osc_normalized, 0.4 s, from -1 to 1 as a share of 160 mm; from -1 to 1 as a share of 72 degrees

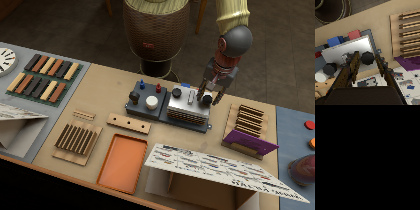R 552 338 162, 0 0 -100, 31 95 -1, 46. Base. Camera 983 227 785, -49 -10 -87, -23 97 2

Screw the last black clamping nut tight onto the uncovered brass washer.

[0.004, 0.002, 0.001, 0.004, -0.003, 0.001, 0.91, 0.000, 0.000, 0.000]
